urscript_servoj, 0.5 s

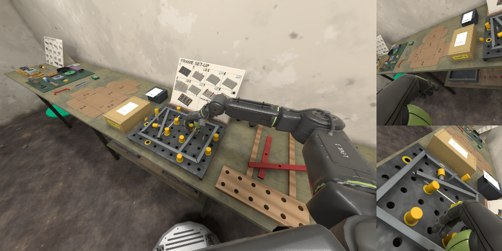R joints 79 42 -88 94 78 -49 5, 537 -112 906, 0 0 -100, 66 75 0, 25, tips 15 27 124, 24 67 126, 6 67 125, -10 40 66, -21 39 60. L joints 74 108 -35 120 104 -86 20, 303 432 1178, 0 0 -100, -100 0 0, 96, tips 15 12 123, 21 -106 124, 4 -106 125, -13 -107 122, -28 -104 102. Torso joints 419. Base. Head -10 45. Camera 102 -13 1391, 70 -12 -71, -18 -98 0
servoj([1.3706, 0.7401, -1.5290, 1.6433, 1.3690, -0.8473, 0.0820]) # right
rq_move(187) # right
set_thumb([0.015, 0.027, 0.124]) # right
set_index([0.024, 0.067, 0.126]) # right
set_middle([0.006, 0.067, 0.125]) # right
set_ring([-0.010, 0.040, 0.066]) # right
set_little([-0.021, 0.039, 0.060]) # right
servoj([1.2927, 1.8788, -0.6066, 2.1031, 1.8121, -1.5010, 0.3422]) # left
rq_move(0) # left
set_thumb([0.015, 0.012, 0.123]) # left
set_index([0.021, -0.106, 0.124]) # left
set_middle([0.004, -0.106, 0.125]) # left
set_ring([-0.013, -0.107, 0.122]) # left
set_little([-0.028, -0.104, 0.102]) # left
set_torso([0.419])
set_base([0.000, 0.000, 0.0000])
set_head([-0.1762, 0.7841])

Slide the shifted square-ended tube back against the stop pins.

servoj([1.3160, 0.7260, -1.5414, 1.6127, 1.3316, -0.7982, 0.0722]) # right
rq_move(188) # right
set_thumb([0.015, 0.026, 0.124]) # right
set_base([0.000, 0.000, 0.0001])
set_head([-0.1751, 0.7843])
